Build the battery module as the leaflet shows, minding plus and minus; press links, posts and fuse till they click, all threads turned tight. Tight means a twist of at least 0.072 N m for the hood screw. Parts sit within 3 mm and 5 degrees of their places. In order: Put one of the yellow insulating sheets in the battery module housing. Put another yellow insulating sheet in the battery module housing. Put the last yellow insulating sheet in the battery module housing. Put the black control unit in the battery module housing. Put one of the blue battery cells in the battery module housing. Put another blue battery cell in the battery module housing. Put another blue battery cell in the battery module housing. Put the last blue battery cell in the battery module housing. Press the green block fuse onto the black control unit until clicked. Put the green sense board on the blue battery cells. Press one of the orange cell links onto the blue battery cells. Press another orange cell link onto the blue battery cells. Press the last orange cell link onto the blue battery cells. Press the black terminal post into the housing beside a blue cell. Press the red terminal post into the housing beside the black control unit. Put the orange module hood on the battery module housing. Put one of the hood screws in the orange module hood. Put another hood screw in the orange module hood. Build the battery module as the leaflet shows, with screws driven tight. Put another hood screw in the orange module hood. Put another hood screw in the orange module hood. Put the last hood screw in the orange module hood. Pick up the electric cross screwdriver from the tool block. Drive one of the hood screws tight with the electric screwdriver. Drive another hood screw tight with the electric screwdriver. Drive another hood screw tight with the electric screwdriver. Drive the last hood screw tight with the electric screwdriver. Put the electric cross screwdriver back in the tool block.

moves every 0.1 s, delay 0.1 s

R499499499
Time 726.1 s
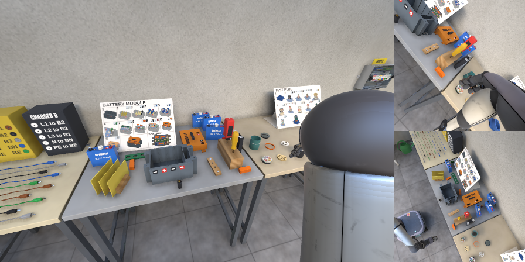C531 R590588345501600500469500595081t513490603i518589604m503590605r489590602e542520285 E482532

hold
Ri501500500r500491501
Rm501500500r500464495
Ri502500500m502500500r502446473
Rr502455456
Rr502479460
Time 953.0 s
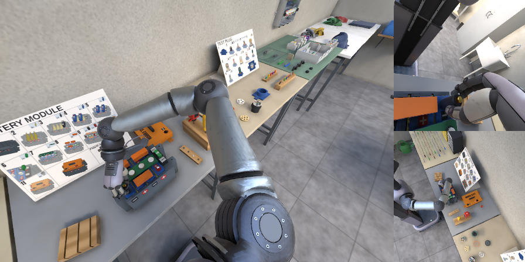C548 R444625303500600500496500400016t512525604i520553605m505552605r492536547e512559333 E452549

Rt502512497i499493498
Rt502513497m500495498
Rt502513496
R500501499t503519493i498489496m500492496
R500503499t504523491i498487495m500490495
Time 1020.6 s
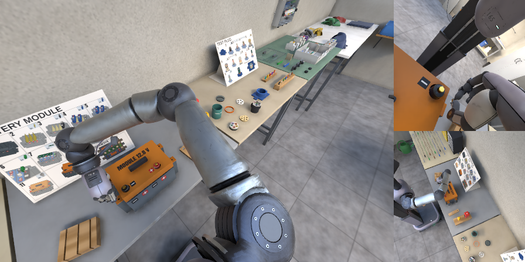C548 R438624296501600500554499416000t515529590i516546592m505537554r492535549e492556325 E452549

hold
hold
hold
hold
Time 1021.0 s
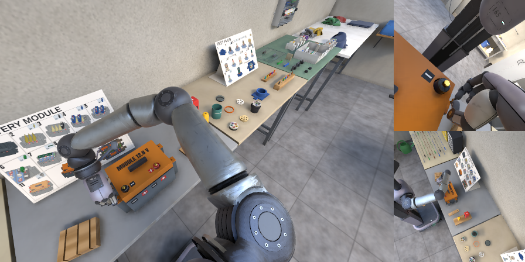C548 R437628296500600500555500416000t515529590i516546592m505537554r492535549e489558324 E452549

hold
hold
R501499499
R502499499
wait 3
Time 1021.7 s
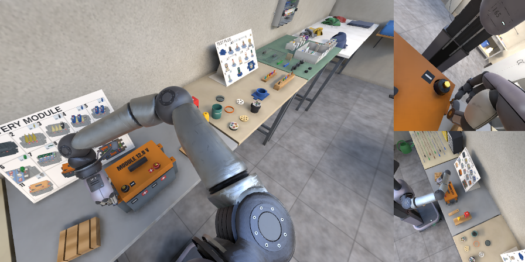C548 R437627296500600500554500416000t515529590i516546592m505537554r492535549e490558324 E452549

hold
R500501499501500499500
R499503499502500498500
R499505498502500497500
R499505498503500497500
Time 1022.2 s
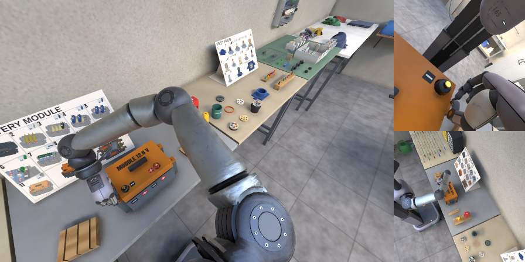C548 R437628296501600501554500416000t515529590i516546592m505537554r492535549e489558324 E452549

R499505498503500496500
R499505499503500496500
R499506499503500496500
R499506499503500497500
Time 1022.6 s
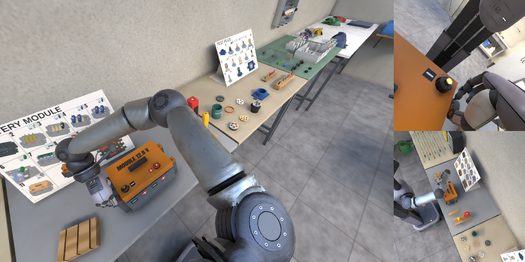C548 R437630296505600504554501416000t515529590i516546592m505537554r492535549e487559323 E452549

R499505498
R500504499
R500503499501500499500
hold
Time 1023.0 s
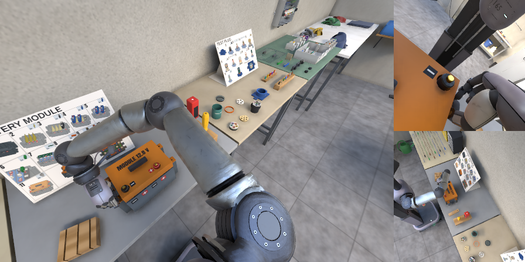C548 R437632296507600506554501416000t515529590i516546592m505537554r492535549e485559322 E452549

R500502499
R500502499
R500503499
R500503499
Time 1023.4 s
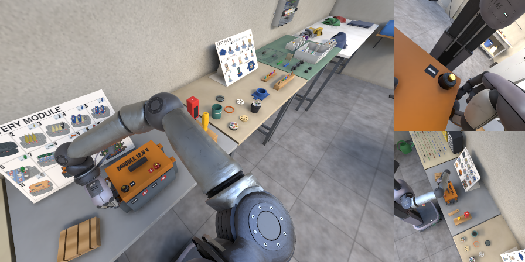C548 R437633296508599507554501416000t515530590i516546592m505537554r492535549e484560321 E452549

R500499499i501495497m500501500r500501499
hold
Ri501495498
Ri500495498
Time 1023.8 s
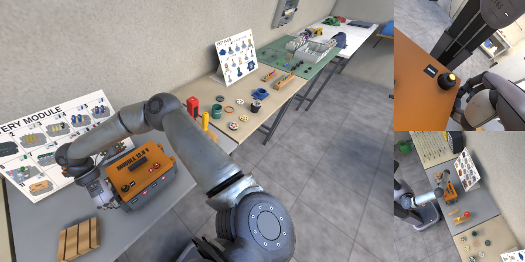C548 R437633296508599507555501416000t515533589i516545592m505537554r492536548e484560321 E452549

hold
R500499501
hold
Rt499498501i500499498m500500501r500500502
Rt499494501i499505499m500499504r500499504
Rt499491502i499510500m500498505r500498507
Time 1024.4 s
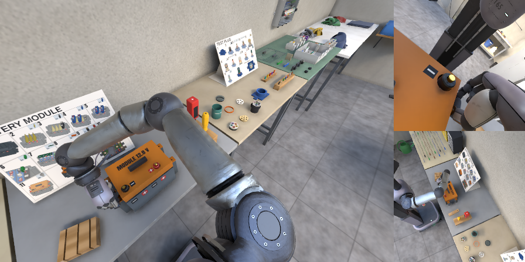C548 R437633296508599507554501416000t515533589i516544592m505538554r492536548e484560322 E452549

Rt500492501i499510500m500499506
Rt500495501
Rm500501503
hold
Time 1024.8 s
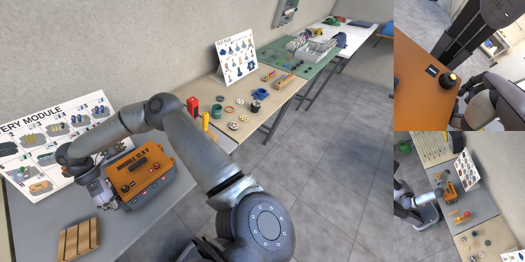C548 R437633296508599507554501416008t515525590i515554592m505536561r492534555e484560321 E452549

hold
hold
R497492502504499502500
R493487505509499505500t500499500
R486486511517498511500
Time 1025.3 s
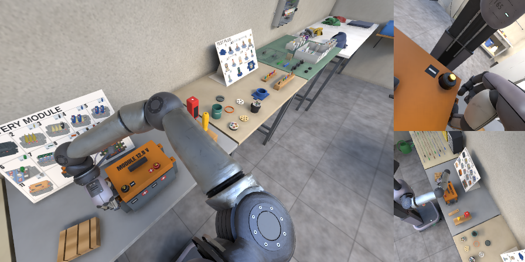C548 R437632296507599509555503416010t514524591i515555592m505537562r492534555e485559321 E452549

R480492516525497515500i500501500
R476496520530496518500
R476498521531496518500
R479499517526496515500
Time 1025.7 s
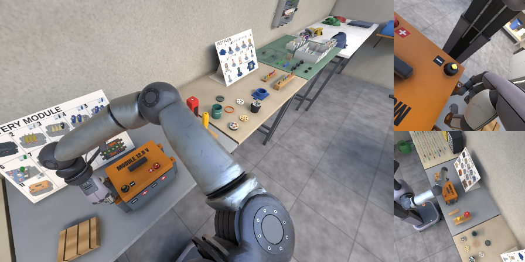C548 R431629302493595532555530422011t514523591i515556592m505537562r492534555e484551318 E452549

R484499513520497512500
R491500507512498507500
R496499503
R499499500502500501500
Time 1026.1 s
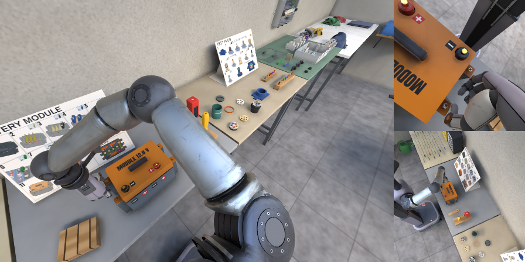C548 R424629308478581555551558436011t514523591i515556592m505537562r492534555e482545313 E452549

hold
hold
R499501501497499497500t500503500i500496500
R498503503494497494500t500502499i500498499
R497505505491496492500t500503500i500497500
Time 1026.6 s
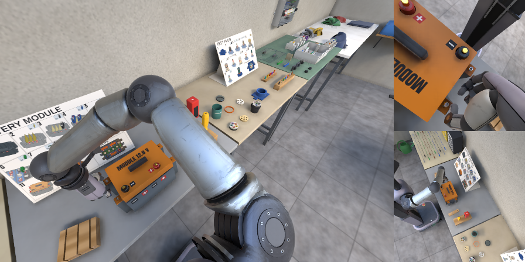C548 R424628309478580555551558436010t514523591i515556592m505537562r492534555e482545313 E452549

R497506505491495491500t500501499i500499499
R497506505t500503499i500497499m500500498r500500498
R498506504t500499500i500499500m500500501r500500501
R499506503t500501500i500497500m500500499r500500499
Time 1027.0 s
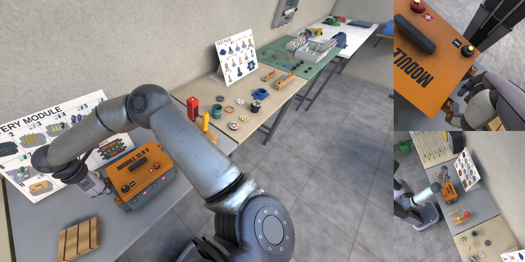C548 R423631310483587546559546434006t514526590i515553591m505537562r492534555e480550314 E452549

R499506502t500499501i500500501m500500501r500500501
R499505501t500503499i500497499m500500499r500500499
R499504501500500500500t500500501i500501501m500500501r500500501
R500503501
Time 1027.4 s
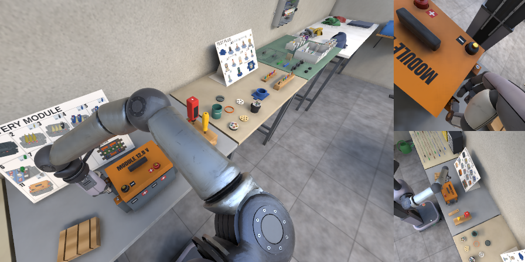C548 R422633311484588545559546434005t514527590i515551591m505537562r492534555e479552314 E452549

R500502501t500499501i500502501
hold
hold
hold
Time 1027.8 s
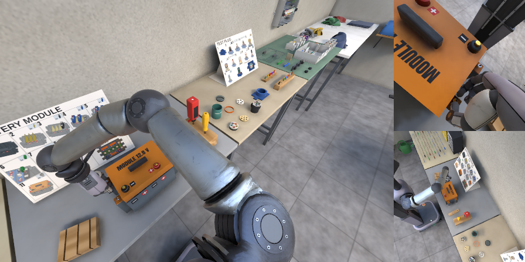C548 R422634312484588545560545434005t514527591i515552592m505537562r492534555e479553314 E452549

Rt500504500i500495500
Rt500505500
Rt500505500i500495500
Rt500499500i500499499
Rt501500498i501496497m500500499r500500499
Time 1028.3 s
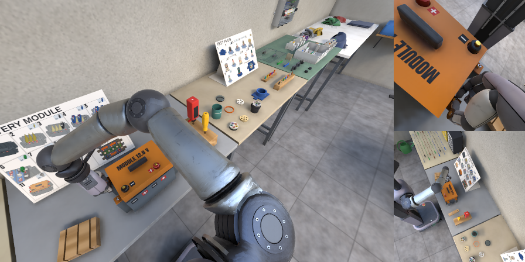C548 R422634312484588545559546434001t514530591i515550593m505537562r492534555e478553314 E452549

Rt500502498i501495497m500500497r500500497
hold
Rt500503499m500500497
Rm500500497r500500498
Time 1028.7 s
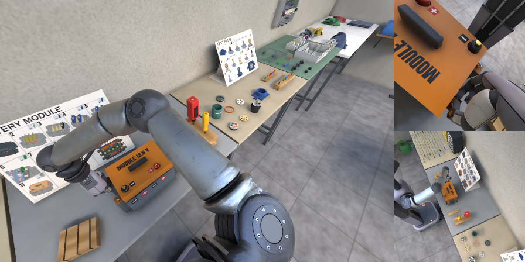C548 R422634312484588545559545434000t514530590i516547591m505537560r492534553e479553314 E452549

Ri501497499r500500498
Rt501503499m500500497r500500498
Rr500500498
hold
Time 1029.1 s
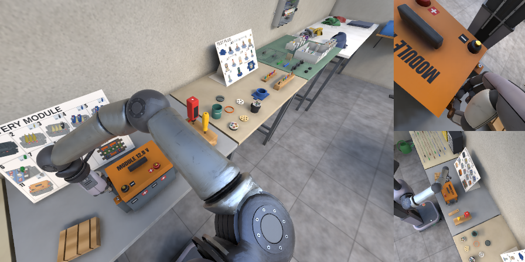C548 R422634312484588545559545434000t514530590i516547591m506537557r492534551e479553314 E452549

Ri500496498m500501498r500501498
hold
R500499500497500499500
R499498501492500497500
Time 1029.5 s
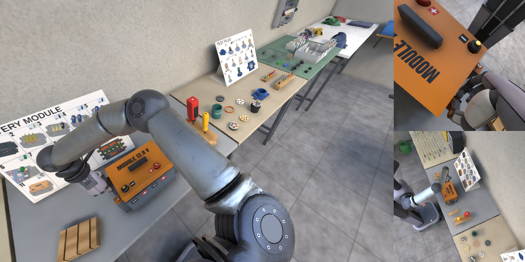C548 R422634312484588545559546434000t515530590i516547591m506538554r492534549e479553314 E452549

R498498502486501495500
R498498502484501494500
R498498503483502494500
R498499503483502494500
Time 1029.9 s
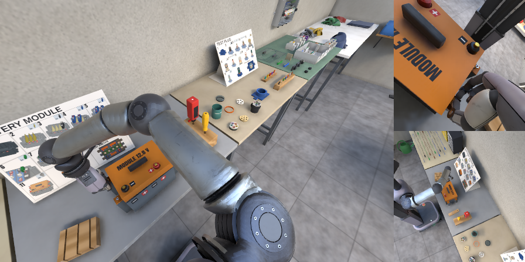C548 R422634312488593534561534428000t515530590i516547591m506538554r492535549e478557315 E452549

R497499503483502494500
R497500503483501494500
R497501503483501494500
R497503504483501493500
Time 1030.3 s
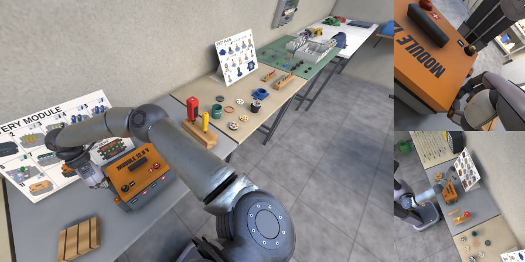C548 R421633313495599515561515422000t515530590i516547591m506538554r492535549e476564315 E452549

R500500500501500500500
hold
hold
R501500499
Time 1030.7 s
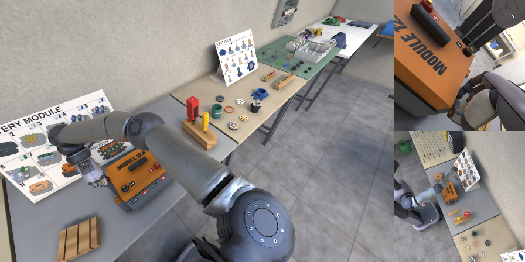C548 R421633313498600509561508421000t515531590i515547591m506538554r492535549e475566314 E452549

hold
R500500499500500500500
hold
R500496499498500500500
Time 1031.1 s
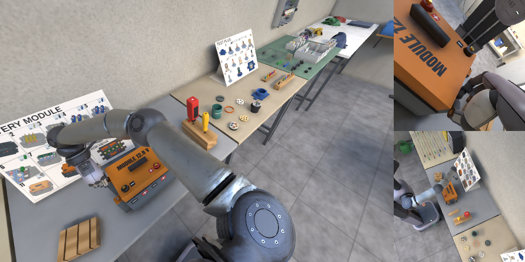C548 R422633313497599511561510421000t515531589i515547591m506538554r492535549e475565314 E452549

R500490499497500499500
R500486499494500498500
R500484499491500498500
R501488498491501498500
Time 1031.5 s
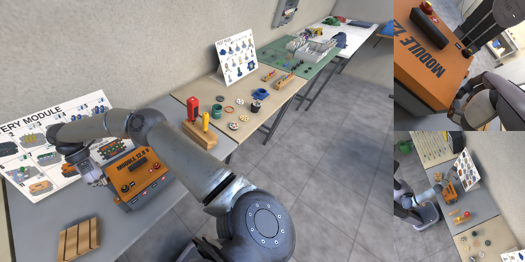C548 R422631313498600509561508421000t515530590i515547591m506538554r492535549e475565314 E452549

R501493499
R501497499
hold
hold
